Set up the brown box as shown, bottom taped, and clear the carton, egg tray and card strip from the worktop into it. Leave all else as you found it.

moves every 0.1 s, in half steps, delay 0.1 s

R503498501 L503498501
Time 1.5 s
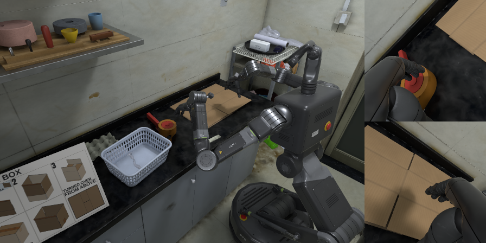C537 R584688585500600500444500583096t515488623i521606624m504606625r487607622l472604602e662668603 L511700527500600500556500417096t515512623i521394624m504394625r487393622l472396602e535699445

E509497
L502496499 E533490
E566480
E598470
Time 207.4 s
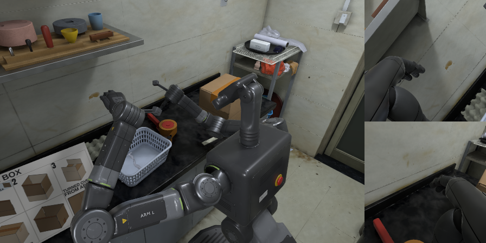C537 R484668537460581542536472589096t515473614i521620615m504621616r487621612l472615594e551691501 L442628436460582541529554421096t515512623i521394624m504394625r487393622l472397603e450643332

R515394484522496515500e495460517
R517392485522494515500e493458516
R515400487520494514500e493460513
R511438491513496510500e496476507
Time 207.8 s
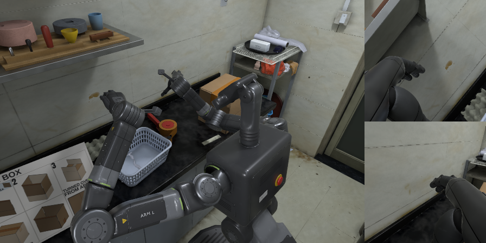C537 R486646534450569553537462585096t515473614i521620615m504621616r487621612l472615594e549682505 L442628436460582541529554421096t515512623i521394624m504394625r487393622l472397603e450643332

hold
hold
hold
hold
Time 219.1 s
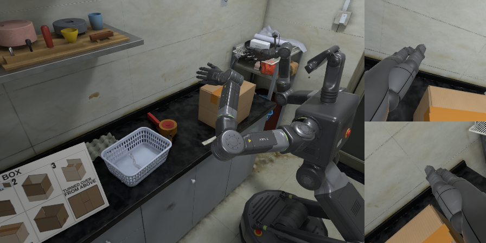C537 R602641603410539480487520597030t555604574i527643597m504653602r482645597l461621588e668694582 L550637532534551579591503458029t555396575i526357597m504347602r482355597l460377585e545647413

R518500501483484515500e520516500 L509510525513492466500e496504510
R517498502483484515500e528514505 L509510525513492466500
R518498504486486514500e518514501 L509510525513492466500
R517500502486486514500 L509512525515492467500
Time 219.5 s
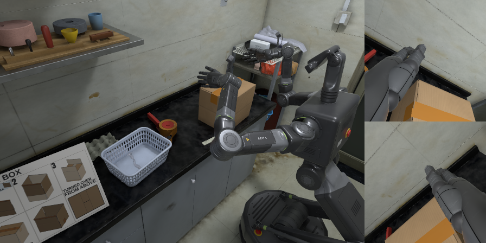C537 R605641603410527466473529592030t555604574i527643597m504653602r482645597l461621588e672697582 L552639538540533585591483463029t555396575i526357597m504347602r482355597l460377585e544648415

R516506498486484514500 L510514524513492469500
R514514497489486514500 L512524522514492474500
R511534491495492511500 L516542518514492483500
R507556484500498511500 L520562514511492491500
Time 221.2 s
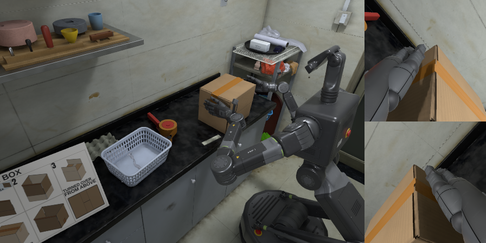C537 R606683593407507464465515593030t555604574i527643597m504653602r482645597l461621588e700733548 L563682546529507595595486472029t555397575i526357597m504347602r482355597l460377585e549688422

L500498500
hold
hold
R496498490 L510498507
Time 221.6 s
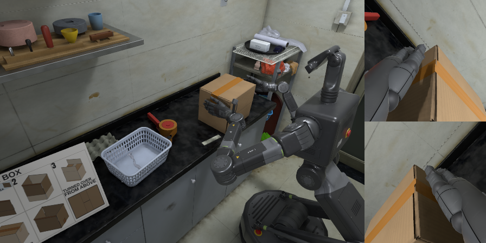C537 R606682593407507464465515593030t555604574i527643597m504653602r482645597l461621588e699733548 L563683547529507595595486472029t555397575i526357597m504347602r482355597l460377585e549688422

R488498483 L519498515e503520525
R485498481e493502496 L522498521e506528531
R484496482e499498501 L522498521e508528532
R485496481e503498503 L523496519e509526531
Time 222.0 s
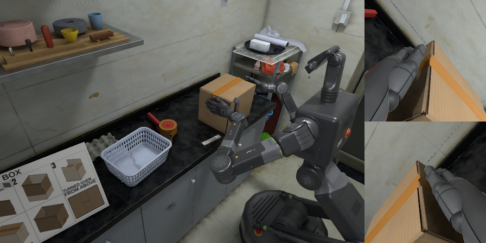C537 R603682589407507464465515593030t555604574i527643597m504653602r482645597l461621588e698733547 L567683551529507595595486472029t555397575i526357597m504347602r482355597l460377585e550693428

R485498481e503498503 L522496518e509526531
R485498481e502500504 L520498519e512526531
R485498483e500498503 L519498518e511524529
R491498489l500499500e500498503 L514498511i500500501m500501502r501501501e507516518
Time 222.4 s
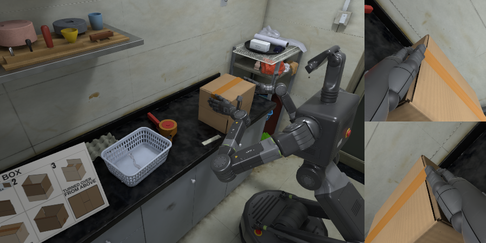C537 R599682586407507465466514593031t555604574i527644596m504654601r482646596l461622586e698733548 L570682555528507596595486473030t555396575i526356596m504346600r482355596l460377585e552698434

Rl499501499 Lt502500500m501501502r501501502
Rt499501500i500498502m501498502l499501499
Rr500498502 Lt500499500
R497494492t500501500i500498503m501498503l499500499 L509494505
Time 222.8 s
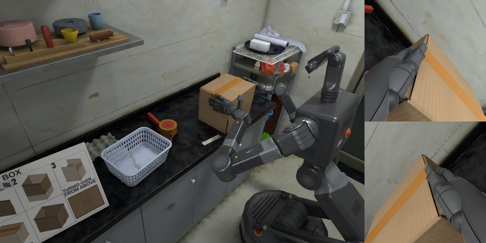C537 R599682586407507465466514593031t556604574i527645595m504655600r482646596l460624585e699733548 L571682555528507596595486473031t558397574i526355596m504346601r482354597l460377585e552699434

R493478493496496496500i500498503r500497503l500500499 L504478507497502494500t498499500i501502502m501502502e496496516
R491460495490498490500t498501500i500497504l500500499 L500460508491504489500t494498500m501502503e492488526
R487450496486498486500t494502501m501497504r501497504 L499452510487504485500t494498500
R484452496483496483500t498500501l500500498 L499452510484504482500t498499500i501501501
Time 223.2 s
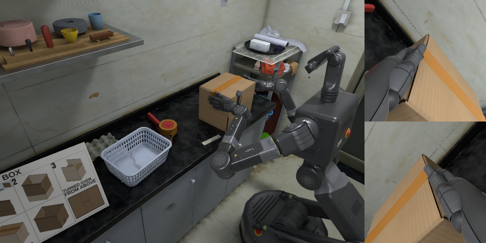C537 R598676586407511465468523592031t555604574i526645595m504655600r482646596l460623585e692729555 L569676556529511595594477474029t553395574i527356596m505345601r483354597l460377585e550696438

R483456498478496479500t496501500i501497504m502496504l500500498 L495456511480504478500i501502501m500504504
R483460498475498477500t499500500m502496504l500501497 L493460513477504475500t502501500i501502502m500505505
R482462499474498475500t503499500i501498503r500497504l500502496 L492462514475504474500t501501500m500504504l500501501
R480464500474496475500t503499500i501497503r500496504l500502495 L492466514475506474500m500502502e484446537
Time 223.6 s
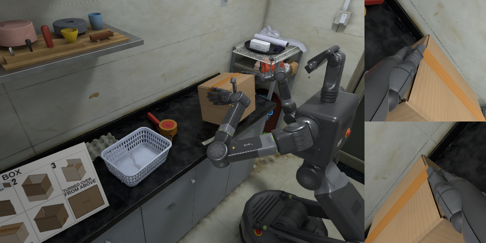C537 R595669588409521464475543587030t553605575i527645596m504654601r482646597l460623585e680717568 L566669558532521592588457479029t554396574i527356596m505346602r483354597l460377585e546685446

R477470501474496475500t503499500m501496504r500497503l499503494 L490470516475506474500i500502502m499502502r499502502
R477476501474496475500t502499500i501496504m501496505r500498502l499503495e460434542 L490476516475504474500t500500501
R477480501475496477500i501498502r500497503l499502497e477434544 L489482517475504474500m499503503
R477484503474496475500i501496503l500501499e483432541 L491486519475506474500i500503503
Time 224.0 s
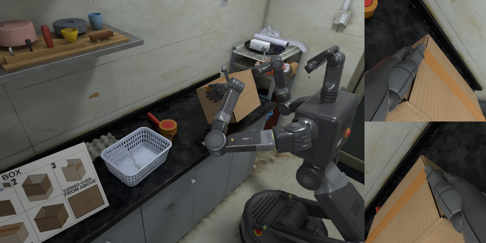C537 R591665590414531460487562577031t556603575i527644597m505654602r483645597l460624583e672703578 L562665560538532587577438489030t555396575i527356596m504346601r482355597l460377585e543676453

R477488503473496477500i500497503r500497504e484434534 L489488520475506474500t501500500i500503504r500503502
R477488503473496477500i500498501r500497504l500500499e482434530 L489488520477504472500t502501500r500503503
R476492502473496477500t500501500i500498501e482438524 L489492520477504472500m500503504
R475496503471496478500i500498501m500497503r500498502l500498502e483440520 L489498520475504474500t501500500m500504504r500502502
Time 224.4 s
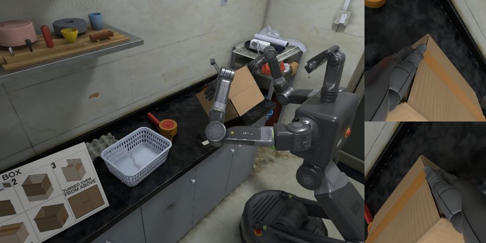C537 R588664593420539454499576565031t557603575i527643597m505654602r483645598l460624583e670692583 L558664562545538581565424499031t557397575i526356596m504346601r482355596l460377585e544671458

R476508505471498478500t498501500i501499500e486448514 L489508520477504472500r501503504e508472538
R477520503471498478500t499500500i501499499r500498502e487458510 L489522520477504472500t499499499m500504504e509480537
R476534502471498478500i501499499m500496504r500497503e489466506 L489536520477502472500m500504505e514490541
R476544505471498478500i501501497e487470505 L489544520475502471500m500503504
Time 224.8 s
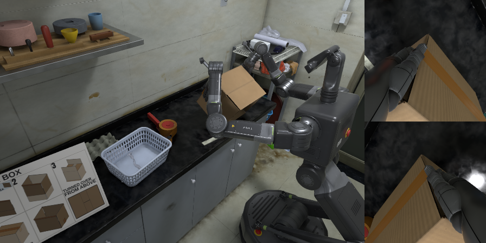C537 R584668595427544447515586549030t556604574i527644597m505654601r483645597l460623585e667681587 L554668565554544572550415514030t557396574i527356597m504347601r482355597l460377585e545665466

R476548505471498478500t499500500i501501496r499496503e486468503 L489548520477504472500t499500500m500504505
R475548503471498478500e483464500 L489550520477502472500t499500500
R476546505473500479500t498501500i500502495r499496504e476462496 L489548520478502474500t499500500
R479546502476500482500i500500499e470468491 L491546519481502476500
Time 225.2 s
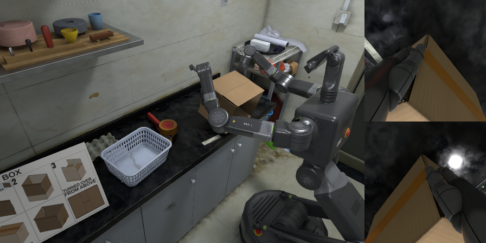C537 R580680598437546438534589530031t555604574i528645593m504654601r482645596l460623585e664672588 L549680569565545561531411533029t555396574i527356597m504346602r483355597l460377585e550664478

R483542500480500486500i499499503m500495506e471480487 L495542514485500481500t498500501
R487538496486500492500i499498504r500496505e474492486 L502538510491500486500
R490532493491500497500t501500500i499498504 L504532507497500492500
R496526493i500499501l501499501 L503526503t499499500r500503503
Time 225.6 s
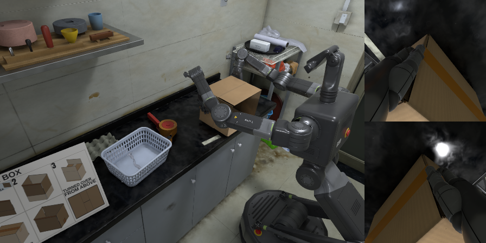C537 R578689600441545433543588522030t554604574i527645595m504654601r482645597l460623585e660669586 L547689570569545557523412541029t553396575i527356597m504346602r483355597l460377585e553664484

R510516504t501500500i500499502 L493516490
R524506518t501500500i500499502m500495506 L481504476t501500500r500503503
R535500530t501499500i500499501m500497503r500499502l500501500 L470498468t502501500r500501501
R537496530t502499500m500502497r500502498 L465496464i500498498m500498498r500498498
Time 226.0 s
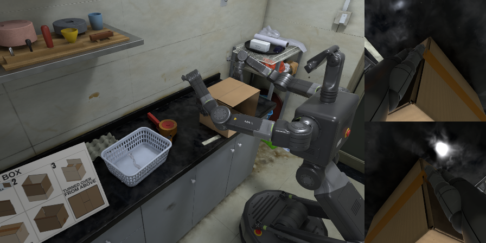C537 R581691603440544433542588521028t556604574i527644597m504649607r482641601l461622586e662671587 L544691567570544557522411540026t554396575i527359600m504350606r483358600l460378585e553666482

R523496516t499500500m500504495r500503497 L478496476m500497496
Rt499500500 Li500498498r500498498
R501498499m500502498 Li500499499
Rr500500499 Lm500499499
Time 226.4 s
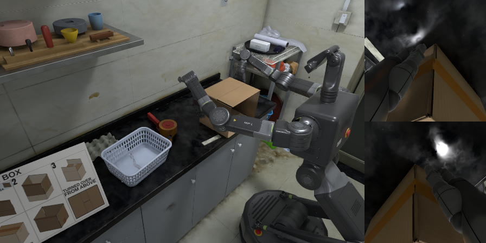C537 R585691606440544433541589521029t555604574i527643597m504653602r482645598l460623585e665671589 L540691563570543557522411540029t556396575i527357597m504347602r482356598l460378585e551666479

R503498497501500501500 L503498497500500503500
R507498493510500510500e536514512 L508500491510500513500
R514500488522500521500e566536521 L512502487522500521500
R519502483526500525500e571548518 L515502481527500523500
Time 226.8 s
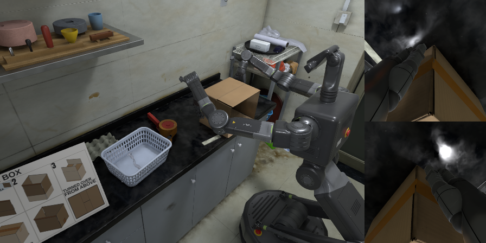C537 R586692605437544436535590528030t555604574i527643597m504653602r482644597l460623585e672674591 L541692563566544561529411534030t556396575i527356597m504347602r482356598l460378585e548670472

R518502481526500525500 L517500483526500525500
R515502484526500525500 L515502484526500525500
R514504486526500528500 L515502484529500525500
R515504484526500528500 L515504484529500525500e493526438
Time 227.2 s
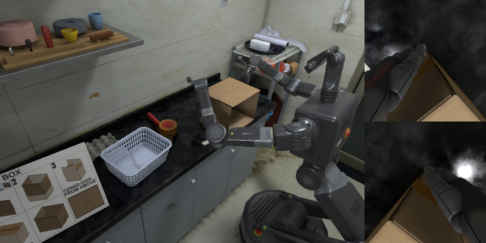C537 R588692603429544444520588543030t555604574i527643597m504653602r482645597l460623585e683682593 L544693560558544568544412518030t556396575i527356597m504347602r482356598l460378585e545676461

R517502483527500526500e551544490 L515504484526500525500
R517502485526500525500 L515504484526500525500
R515506484526500525500 L515504484526500525500
R514504486526500525500 L515504484526500525500
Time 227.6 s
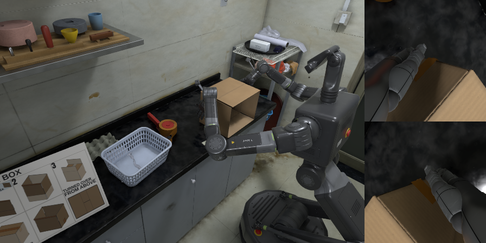C537 R591694600421539453503579561030t555604574i527643597m504653602r482645597l460623585e695691591 L547694557550539577561421501030t556396575i527356597m504347602r482356598l460378585e545682448

R515504487525500526500 L515504484529500525500
R517504485526500528500 L514504486529500525500
R515504484527500526500 L514504486526500525500
R514504486526500525500 L515504484526500525500
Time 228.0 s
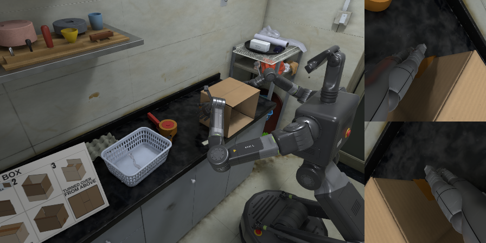C537 R594694597413531461487563577030t555604574i527643597m504653602r482645597l460623585e709700587 L550695554543531585577438485030t556396575i527356597m504347602r482356598l460378585e547689435

R514506486526500525500 L515506484527500523500
R515506484527500526500 L514506486529500525500
R515504484527500526500 L514504486527500526500
R514506486525500526500 L514504486527500526500
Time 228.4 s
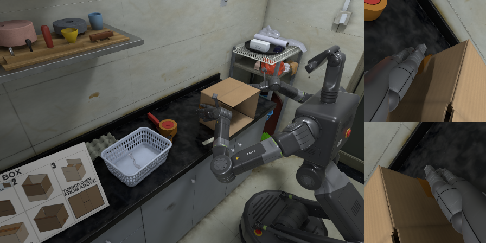C537 R597696594409523465478545587030t555604574i527643597m504653602r482645597l460623585e717705582 L552696552538522590586455475030t556396575i527356597m504347602r482356598l460378585e550693428

R512506487525500526500 L515506487527500523500e529538470
R510506484523500525500 L515506490526500522500e532540475
R508504483523500522500 L517504491523500522500
R501502482517500517500 L518502498517500517500
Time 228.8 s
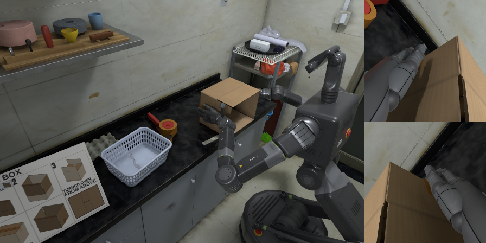C537 R599697591406512468471523593030t555604574i527643597m504653602r482645597l460623585e724712574 L555697549536512593592477468030t556396575i527356597m504347602r482356598l460378585e556701421

R492500479510502513500 L520502508512498508500
R483500478 L523500516507498504500
R477500475501500501500e474518489 L525498521
R475498474e472514495 L527498523
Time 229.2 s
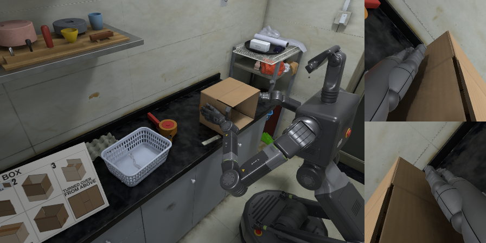C537 R596697586405507469470514594030t555604574i527643597m504653602r482645597l460623585e721719567 L560697552534507594593486467030t556396575i527356597m504347602r482356598l460378585e563711424

R477498475 L526498522
R485498483 L517498514i500501501
Rl500497503 Li500501501
Rl500497503
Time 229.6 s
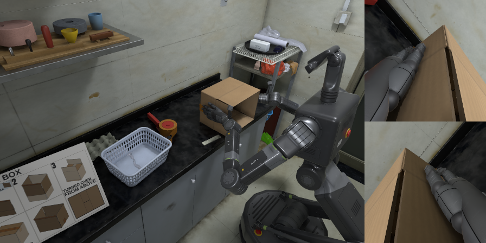C537 R593697584405508470472514595031t555604574i527644596m504655600r482646595l460624584e717721566 L562697555533507594594486468030t556396573i527356596m504346601r482355597l460378585e564713427

Ri500499502m500498502l500498502 Lm500501501
R496494490t501500501m500498503r501499502l499500500 L510494504i499501500m500501502
R494476492494496497500r501498503l499499500 L509476505496504496500
R491456495488496492500t500500501m500497503 L506456508488504492500t499501502i499501501e459458522
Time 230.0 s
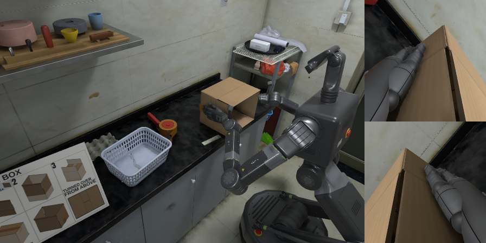C537 R593696584405508470472516595031t556604574i526645596m504655600r482646596l460624584e717721567 L562696555533507594593484468030t555396573i527356595m504345601r482355597l460378585e563712428

R491446497486496486500t501499501i500499501m501497504r501497504 L506448511483504486500t500501502i500502502e451444531
R491448497481496482500l500499501 L505450513481502482500t500501502m500503503e454444536
R490452499478496479500m501497503 L505452513478502479500e457444542
R487454502475496477500i501498502r501498503l501499502 L503456514474504478500i500502502e460444548
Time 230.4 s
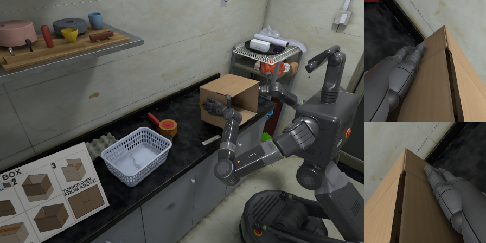C537 R592686586406516469475532591031t556604574i526644596m504654601r482646596l460623584e710712577 L561686557534515593590468472029t555396574i527356596m504346601r482355597l460378585e554701434

R487456502474496475500i501497503m501497503 L502458516473506477500t500501502m501502502
R486458500473496477500m501497503l501498502 L502460516474506475500r500502502
R486464500473496477500m500498502r501497503l500499502 L502466516473504474500
R484470502473494477500m500497503r500497503l500499502 L500474517473504474500
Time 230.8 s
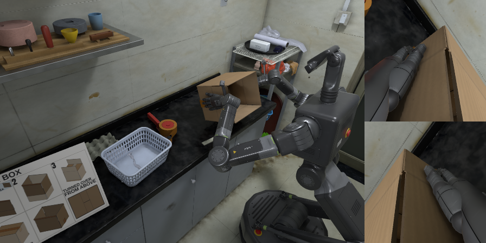C537 R590680588409525466483551584030t556604575i527643597m505654602r483646597l460623585e702705584 L559679559538524589584449479030t556396574i527356596m504346601r482355597l460378585e549693441

R485478505473494477500m500498501r500498502 L499482518474506475500t501501502i500501502
R483484503473494477500i500499502m500497502r500498502l500497503 L500486520474506475500
R483486503471496478500m500498500r500497503 L500488520473504474500t501501501i500502503m500503503
R482486505471496478500m500499499 L499490518473504474500t499501501i500501502
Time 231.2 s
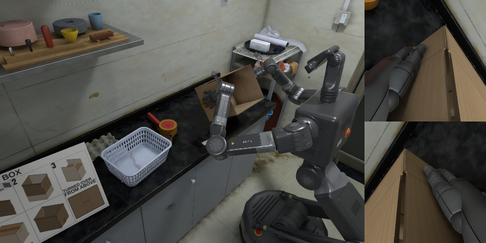C537 R588677591416536459496571571031t556603575i527644597m504654602r482645597l460623586e689693589 L557676562544535583571429492030t556396574i527356596m505346601r482355597l460378585e546683454

R483490506471496478500t500500499i500499501m500500498l500499500 L500492520475504474500t501501501
R483496506471496478500m500498500 L500498520475504474500t500501501i500502502
R483508506471496478500l501499501 L500510520474504472500i500500501
R483520506471496478500t502500500i500499501r501496504l501499501 L498522520474504472500i500501501m500503504
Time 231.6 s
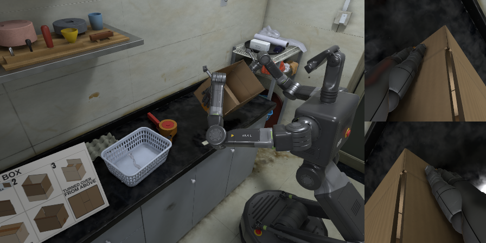C537 R585677594424542451510583555030t555604574i527644596m504653600r482646596l460623584e679686590 L555677565552542575556417508030t556396574i527356596m505347601r483355597l460378585e547678464

R482534505471498478500t503499500m500499501l501500501 L498534520475504474500i500502502e511484541
R480544506473498477500t501500501i500498502m500499502l500499501e467482494 L498542520475504474500t499500502i500502502r499501502
R480548506473498477500t499500501r501496505l500498502e470476496 L499548518477502472500i500502503
R483548506473498479500i500497503m500498503r501495505e470472496 L500550520477502472500t500500501m499503503
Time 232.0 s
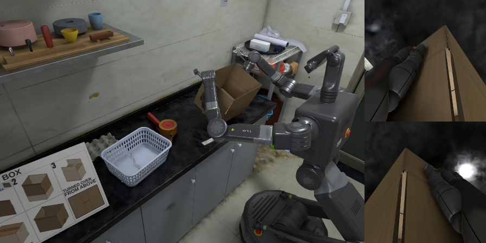C537 R583686597431545443524588540030t557604574i527644596m504653600r482645596l460623584e674683590 L552685568559545567542412522030t555396575i527356596m505346602r483355597l460378585e548675470

R483548506473498479500l501498503e463476490 L500550520475502474500t501501501r500503503
R485546505474500481500t500499501m501498503l501499502 L502546518478502476500i500502503
R486542500480500486500t499500501m501498504r501495506 L503544514485502481500t502502501m499503504
R489536497486500492500l500498502 L506538511491502486500t501501501i499501501r499501501
